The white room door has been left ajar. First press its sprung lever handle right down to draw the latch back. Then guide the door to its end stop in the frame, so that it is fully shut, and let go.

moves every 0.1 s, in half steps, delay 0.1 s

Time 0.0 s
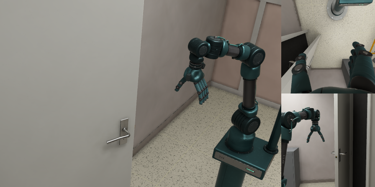C531 R577714615500600500583500445126t500424645i535574647m512574647r488574647l465574647

hold
R493504496499502502500t500503500i500496500m500496500r500496500l500496500
R484512491496504505500t500507500i500493500m500493500r500493500l500493500
R466522480494506513500t500510500i500491500m500491500r500491500l500491500
R453532472492506518500t500510499i500490499m500490499r500490499l500490499
R435546460492508525500t500509499i500490499m500490499r500490499l500490499
R425554454494508530500t500508500i500490500m500490500r500490500l500490500
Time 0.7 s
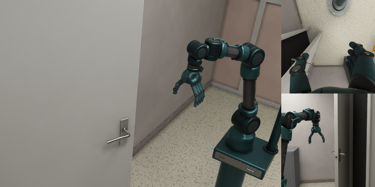C531 R572718611493600497581503442111t500434645i535563647m512563647r488563647l465563647

R416562447503506537500t500507499i500490500m500490500r500490500l500490500
R412564448508504540500t500507499i500489500m500489500r500489500l500489500
R415562446514502540500t500507499i500495500m500495500r500495500l500495500
R418558449518502540500t500508500i500495500m500495500r500495500l500495500
R422558449523500537500t500509500i500496500m500496500r500496500l500496500
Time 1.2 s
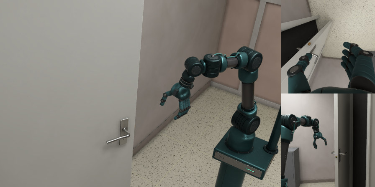C531 R553731599467594498575525439087t500443645i535548646m512548646r488548646l465548646

R429552453526500536500t500501500i500498500m500498500r500498500l500498500
R433550455528498535500t500512500i500493500m500493500r500493500l500493500
R436546458531498533500t500501500i500499500m500499500r500499500l500499500
R440546459532500532500t500504500
R442544460532500530500t500507500i500499500m500499500r500499500l500499500
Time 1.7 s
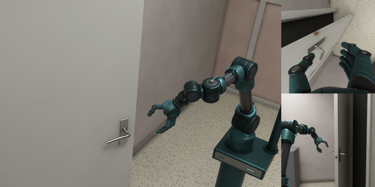C531 R535743589442580516564557448073t500451645i535543646m512543646r488543646l465543646

R443542462533500528500t500502499i500501500m500501500r500501500l500501500
R446540465533500528500t500501500
R448540466535502528500
R450540467533502528500
R454536468532504525500
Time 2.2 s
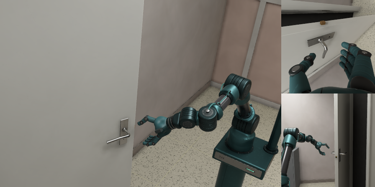C531 R522752580426558534547581465072t500454645i535544646m512544646r488544646l465544646

R460530474527504521500
R469526479520504517500
R477518486515502513500
R488510492508502509500
R495504496
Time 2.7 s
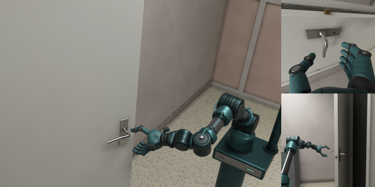C531 R513759574419537545532593481073t500453645i535544646m512544646r488544646l465544646

R498500499501500503500
hold
hold
R486500504
R468500506
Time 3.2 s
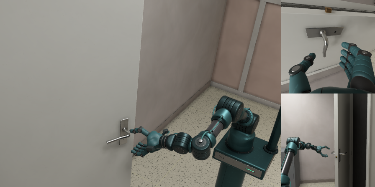C531 R512759574418535546530594483073t500453645i535544646m512544646r488544646l465544646

R441504512
R423510515
R410524518
R405538519
R418552517
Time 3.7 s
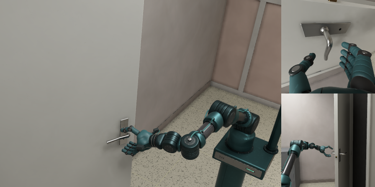C531 R499761576419535546531594483073t500453645i535544646m512544646r488544646l465544646

R439558511
R464554507
R478548503
R488544498
R494544494
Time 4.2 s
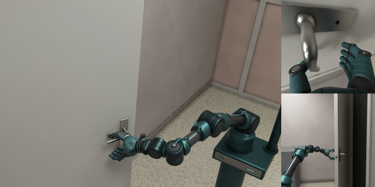C531 R485774579418535546530594483073t500453645i535544646m512544646r488544646l465544646

R498550493t500501500
R502550494
R507552498t500502500
R513552500t500503500
R516548503t500504500
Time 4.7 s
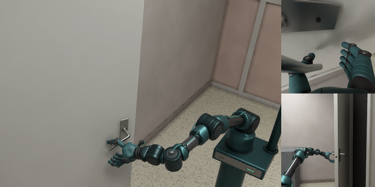C531 R485783578418535546530594483075t500451644i535544646m512544646r488544646l465544646

R516538503
R511526504t500505500
hold
Rt500508501
Rt500510501
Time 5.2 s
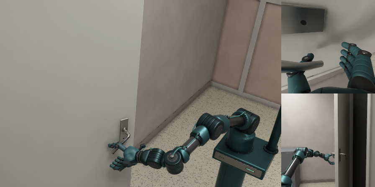C531 R487788578419537546533593484078t500448643i535544646m512544646r488544646l465544646

R506516502498500506500t500511501
R502516507t500512502
R496516518497498508500t500513502
R489516534496496507500t500514502
R479516550t500515502
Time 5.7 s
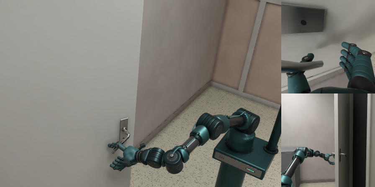C531 R487788579419537546533593483077t500449643i535544646m512544646r488544646l465544646

R470518566494494506500t500515502
R460518582492492506500t500515501
R450520593490490505500t500515501
R443520601490492505500t500515501
R436522603490490505500
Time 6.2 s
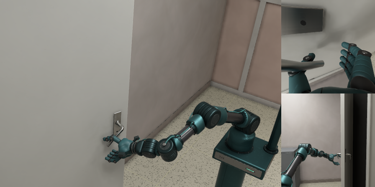C531 R478788593417538541533592481074t500452644i535544646m512544646r488544646l465544646

R432522602490490505500
R429522601488490504500t500514501
R427522598488490504500
R426524596488490504500t500514501
R424524591491490503500t500514501
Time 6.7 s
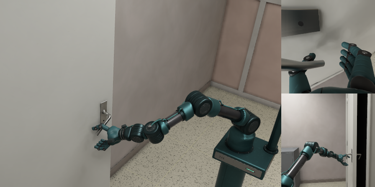C531 R461788614414540532534591478073t500453644i535544646m512544646r488544646l465544646

R428524584491492503500
R436524573491492503500
R446526560491494503500
R458526549491496503500
R468526538492496504500
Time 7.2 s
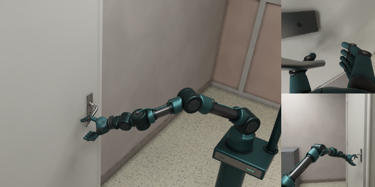C531 R443787631412542524537590476071t500454645i535544646m512544646r488544646l465544646

R476526528t500512500
R479524525
R480524521
R480520523t500510500
R477520524
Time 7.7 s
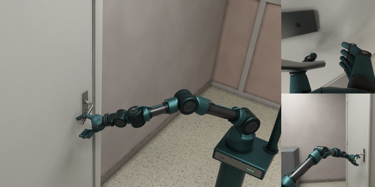C531 R438788634412541523536590476068t500458644i535544646m512544646r488544646l465544646

R479518525t500506501
R484518524t500504501
Rt500503501
Rt500501501
hold
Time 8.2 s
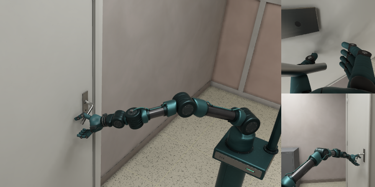C531 R436788634411540524534591477067t500459645i535544646m512544646r488544646l465544646

Rt500500501
R491508516t500499500
R490496511
R489480507t500499500
R491466503
R494458504t500496500
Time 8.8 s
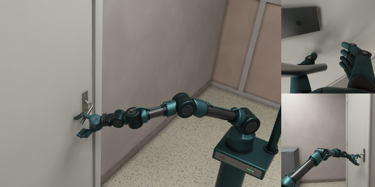C531 R435786634412540524535591476067t500458645i535544646m512544646r488544646l465544646

R497456508494498500500t500495500
R500454513t500494500
R504454514t500494500i500499500m500499500r500499500l500499500
R509450509t500489500i500503500m500503500r500503500l500503500
R517448499t500484499i500507500m500507500r500507500l500507500
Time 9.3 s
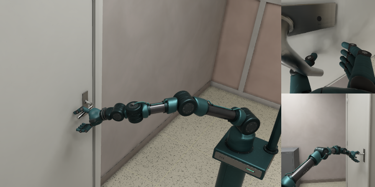C531 R435776634412541522535590475068t500458644i535544646m512544646r488544646l465544646

R536444480t500480499i500510500m500510500r500510500l500510500
R557440462t500482499i500511500m500511500r500511500l500511500
R574444449i500511500m500511500r500511500l500511500
R582452443t500490500i500511500m500511500r500511500l500511500
R586462438t500491500i500511500m500511500r500511500l500511500
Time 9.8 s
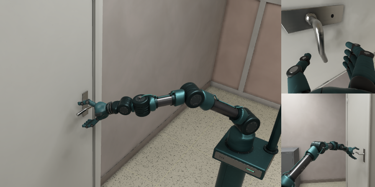C531 R445764629411541522535590474100t500438644i535557647m512557647r488557647l465557647

R585468440t500492501i500509500m500509500r500509500l500509500
R579476446t500491501i500510500m500510500r500510500l500510500
R566482454
R549490468t500495500
R533492477
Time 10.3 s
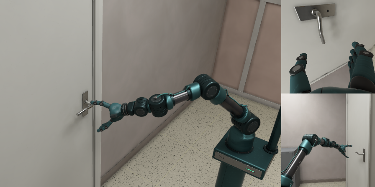C531 R464756616411541521535590474126t500426645i535573647m512573647r488573647l465573647

R516496489
hold
hold
hold
hold
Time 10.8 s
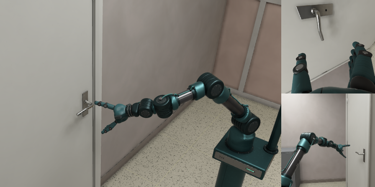C531 R469755613411541522535590474126t500424645i535574647m512574647r488574647l465574647

hold
hold
hold
hold
hold
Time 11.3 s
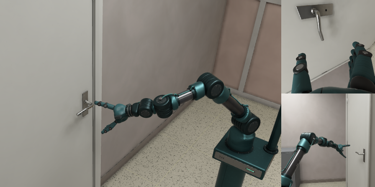C531 R468755613411541522535590474126t500423645i535574647m512574647r488574647l465574647

hold
hold
hold
hold
hold
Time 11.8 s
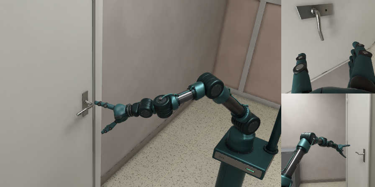C531 R468755613411541522535590474126t500423645i535574647m512574647r488574647l465574647

done
